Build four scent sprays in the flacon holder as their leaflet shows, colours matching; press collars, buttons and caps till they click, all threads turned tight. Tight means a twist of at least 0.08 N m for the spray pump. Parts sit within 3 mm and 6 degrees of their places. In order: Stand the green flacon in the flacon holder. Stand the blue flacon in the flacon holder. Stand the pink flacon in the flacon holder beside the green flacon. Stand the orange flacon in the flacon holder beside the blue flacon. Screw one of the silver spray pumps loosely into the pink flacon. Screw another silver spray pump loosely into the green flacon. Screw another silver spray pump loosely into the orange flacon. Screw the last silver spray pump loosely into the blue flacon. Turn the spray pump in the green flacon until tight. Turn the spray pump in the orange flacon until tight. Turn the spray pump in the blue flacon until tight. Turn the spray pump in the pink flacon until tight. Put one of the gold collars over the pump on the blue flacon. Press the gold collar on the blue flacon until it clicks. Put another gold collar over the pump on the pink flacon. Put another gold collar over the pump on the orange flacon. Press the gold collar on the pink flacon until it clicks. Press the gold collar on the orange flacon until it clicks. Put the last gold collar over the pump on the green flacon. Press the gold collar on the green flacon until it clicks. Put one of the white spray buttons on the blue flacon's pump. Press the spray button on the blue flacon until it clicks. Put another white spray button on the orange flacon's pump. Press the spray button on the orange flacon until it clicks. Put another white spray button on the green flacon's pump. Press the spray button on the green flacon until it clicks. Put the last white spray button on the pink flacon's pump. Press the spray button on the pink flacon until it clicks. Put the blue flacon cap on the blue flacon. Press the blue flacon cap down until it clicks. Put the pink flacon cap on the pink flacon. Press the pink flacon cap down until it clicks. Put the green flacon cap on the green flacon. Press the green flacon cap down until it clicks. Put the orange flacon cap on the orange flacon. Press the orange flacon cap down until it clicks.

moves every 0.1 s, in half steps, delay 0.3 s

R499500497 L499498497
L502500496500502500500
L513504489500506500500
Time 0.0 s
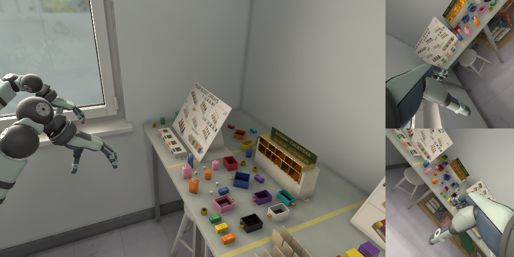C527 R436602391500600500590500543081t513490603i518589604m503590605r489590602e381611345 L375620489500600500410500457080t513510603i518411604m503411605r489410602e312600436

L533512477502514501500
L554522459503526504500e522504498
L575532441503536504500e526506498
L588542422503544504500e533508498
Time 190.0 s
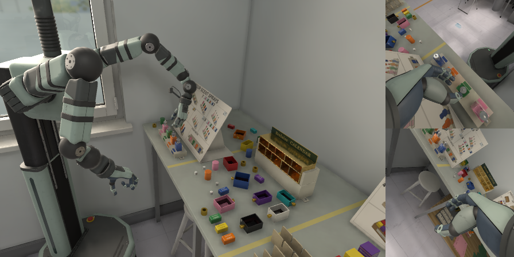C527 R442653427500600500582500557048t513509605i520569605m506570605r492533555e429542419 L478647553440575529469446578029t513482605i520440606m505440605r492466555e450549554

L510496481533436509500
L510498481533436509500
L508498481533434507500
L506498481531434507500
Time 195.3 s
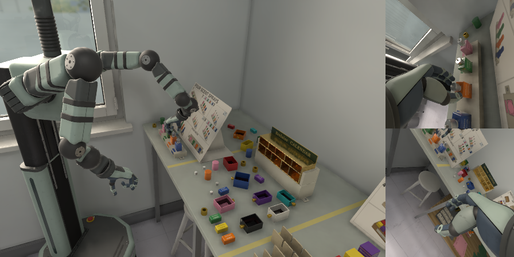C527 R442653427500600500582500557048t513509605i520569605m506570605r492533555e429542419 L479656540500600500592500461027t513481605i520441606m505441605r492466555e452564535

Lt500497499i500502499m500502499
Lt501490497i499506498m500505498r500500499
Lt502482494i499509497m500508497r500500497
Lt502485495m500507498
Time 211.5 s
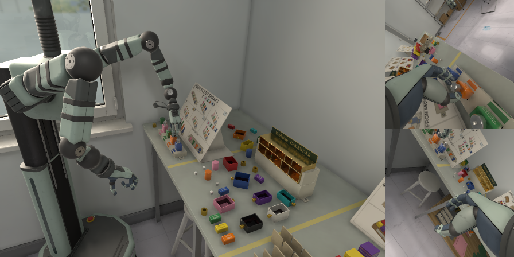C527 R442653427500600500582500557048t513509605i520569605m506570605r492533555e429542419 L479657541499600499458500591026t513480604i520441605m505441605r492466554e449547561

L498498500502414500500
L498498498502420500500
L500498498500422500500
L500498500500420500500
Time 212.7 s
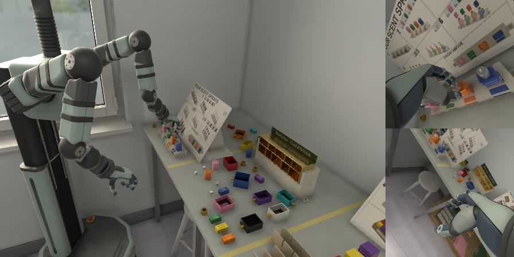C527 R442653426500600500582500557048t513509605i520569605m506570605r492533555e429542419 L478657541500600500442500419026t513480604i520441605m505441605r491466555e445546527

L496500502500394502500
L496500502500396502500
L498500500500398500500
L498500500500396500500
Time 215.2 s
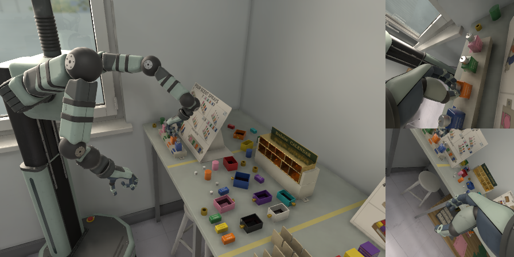C527 R442653427500600500582500557048t513509605i520569605m506570605r492533555e429542419 L479657540500600500599501484013t513474604i520447606m505449605r491466555e453571538

L494496503500588498500t502488496i498511496m500505498r500500498
L496496502500596498500r500500498
L496498502500596500500r500500498
L496498502500598500500t501487496i498510497r500499498
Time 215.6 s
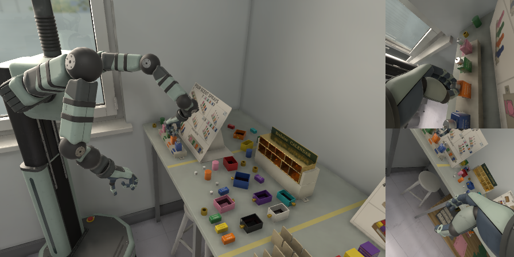C527 R443653427500600500582500557048t513509605i520569605m506570605r492533555e429542419 L479657540499600500585501447010t513472604i521448606m505451604r491466552e452564533

L496498502500598500500e479450472
L498498504500596500500m500504499r500499498
L496498504500598500500
L496498502498598500500
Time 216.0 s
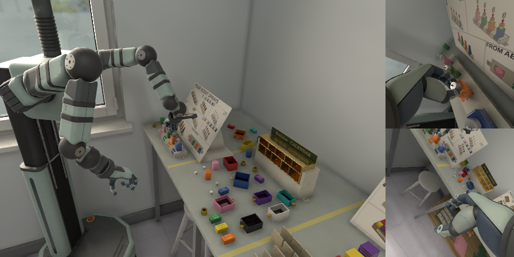C527 R442653427500600500582500557048t513509605i520569605m506570605r492533555e429542419 L478657540500600500530500405011t513473604i520448605m505451604r491466549e449554527

L498498502498598498500t500489497i499509498m500502499r500499499
L498500502498596498500t500490497i499508497
L498500502500596500500t500492498i499507498m500501500r500499499
L498500502500596500500t500494498i499505498m500501499
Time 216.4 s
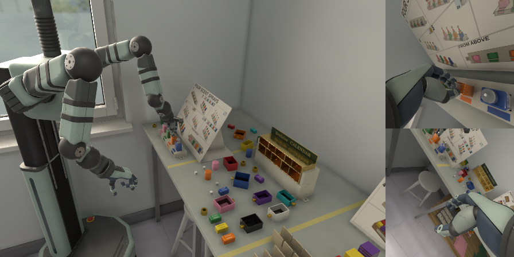C527 R442653426500600500582500557048t513509605i520569605m506570605r492533555e429542419 L478657541499600500460500408011t513473604i520448606m505451605r491465548e445546525

L500498502498596500500
L498498502498588498500
L500500502498580498500t501490497i498507498m500502499r500500501
L500500502500576500500t502483494i498511496m500505498
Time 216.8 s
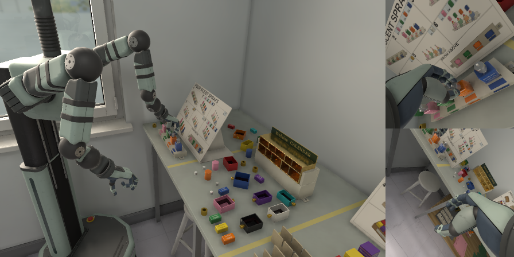C527 R442653426500600500582500557048t513509605i520569605m506570605r492533555e429542419 L478658541499600500410500456012t512474604i521448606m505451605r491464547e445541531

L500498502500578500500t502479492i498513495m500507497
L500498500500580500500
L500498500498586500500i497513495m500508497r500500499
L500500498498594500500
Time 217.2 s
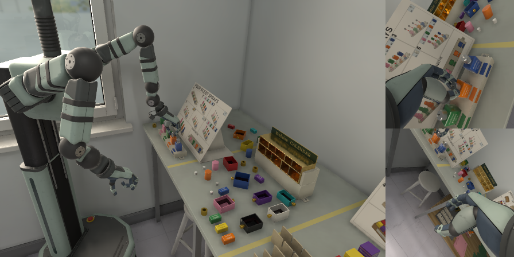C527 R442653427500600500582500557048t513509605i520569605m506570605r492533555e429542419 L478658541500600500401500512011t513473604i521448605m505451604r491464548e447540548

L500498500498600500500t503482493i497512496m499507497
L500498500498600500500t503485495i498510497m499505498
L500498498500600500500t502491497i498507498m500502499
L498498498500598500500t501493498m501501500
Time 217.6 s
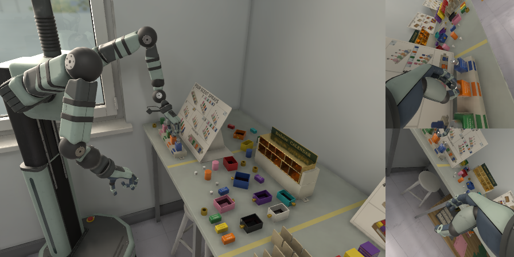C527 R442653427500600500582500557048t513509605i520569605m506570605r492533555e429542419 L479658541500600500427500569010t512473604i521448605m505451604r491464547e448545559

L498498498500598500500
L496500500500598500500
L496500498500598500500t501491497i499508497
L496498498500594500500t501490497i499509497m500502499
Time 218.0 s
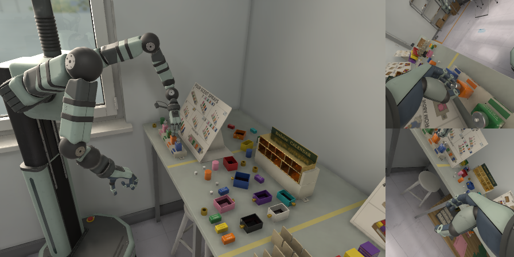C527 R442653427500600500582500557048t513509605i520569605m506570605r492533555e429542419 L479658541500600500482500598011t513473604i520448606m505451605r491464547e450550559

L496498498500582500500t501488496m500503498
L496498498500564500500t501486496i498510497m499504498
L496498498500538500500t502485495
Lt502485495i498511496m500505498
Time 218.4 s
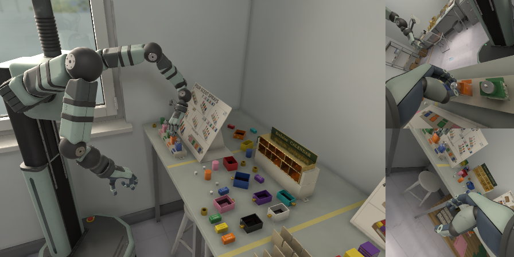C527 R443653427500600500582500557048t513509605i520569605m506570605r492533555e429542419 L479658541500600500557500582011t513474604i521448605m506451605r491464547e453563555

Lm500504498
Lt502487496m500503499
Lt502488496i497510497
L498498500500500500500t502489497i497509497m500502500
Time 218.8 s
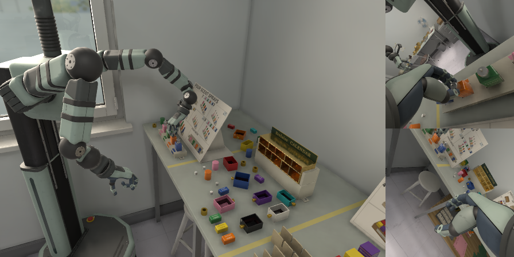C527 R442653427500600500582500557048t513509605i520569605m506570605r492533555e429542419 L479658541500600500575500566010t513473604i521448606m505451604r491464547e454566554

Lt501494499i499505499m500501500
Lt500499500i501501500m500500499
L496496500t500500499i501500500
Lt500500499i500500499m500499499
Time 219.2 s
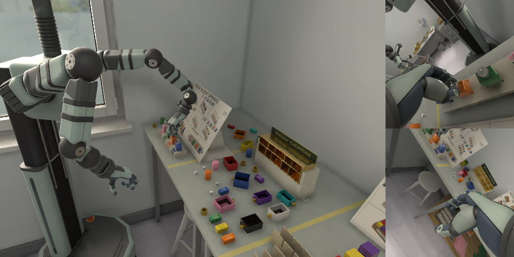C527 R442653427500600500582500557048t513509605i520569605m506570605r492533555e429542419 L479658541500600500575500566011t513473604i520448606m505451605r491464547e454566554

L496498500500488500500t500500499i500499499m500499500
L496500500500464500500t500501500m500499500
L498500500500436500500t500504500i500495500m500495500
L498498500500414500500t500507501i499494500m500492501r500501504
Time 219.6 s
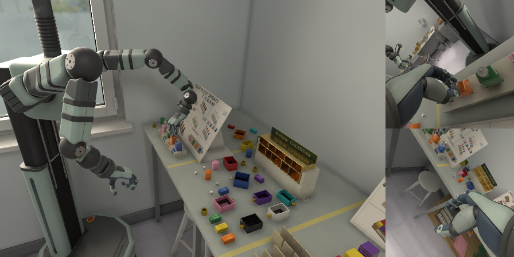C527 R442653427500600500582500557048t513509605i520569605m506570605r492533555e429542419 L479657541500600500575500566014t513475604i521447606m505450604r491464547e454566554

L496498502500400500500t500505501r500502505
L496498502500394500500t500502501i499498500r500502506
L498498502500394500500r500501504
L498498500500394500500m500499500r500500503
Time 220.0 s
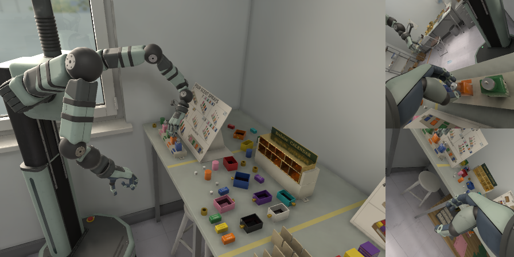C527 R442653427500600500582500557048t513509605i520569605m506570605r492533555e429542419 L479658541500600500533500595024t512480604i521442605m505444605r491465549e452557558

L498500500502392500500r500500502
L498500500502394500500e490466481
L496498500500398498500
L496498498500406498500
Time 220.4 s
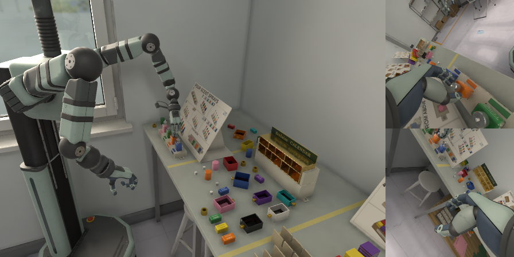C527 R442653427500600500582500557048t513509605i520569605m506570605r492533555e429542419 L479658541499600500457500590027t512481605i520441605m505441605r491466554e449547560

L498498500502414500500
L498498500502420500500
L498498500500422500500
L498498500500422500500
